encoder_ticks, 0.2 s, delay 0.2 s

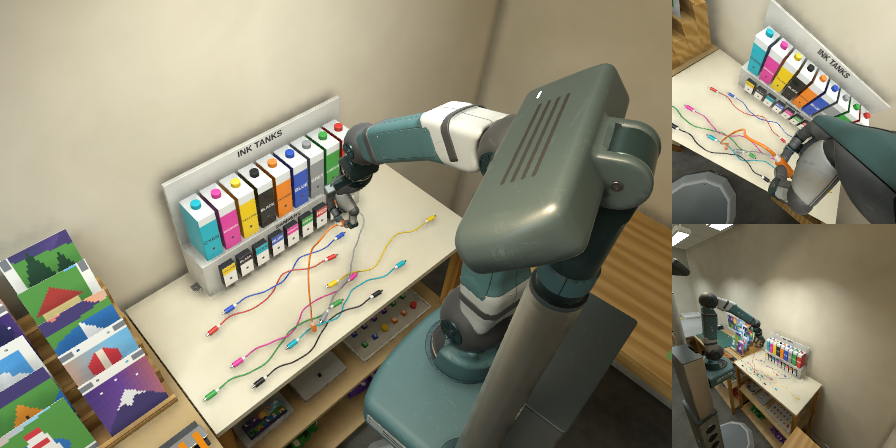R joints 12 -4 131 38 2, 403 -58 339, -36 11 -93, 90 -23 -38, 2, tips 18 33 107, 19 55 108, 6 46 62. Torso joints 788. Base. Camera -111 531 1197, 46 -50 -74, -73 -68 1
2188,2008,3541,2475,2076,2,18,33,107,19,55,108,6,46,62,788,0,0,2048

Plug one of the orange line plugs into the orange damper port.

2250,2019,3570,2431,2077,0,19,43,101,22,40,97,6,46,62,788,0,0,2048
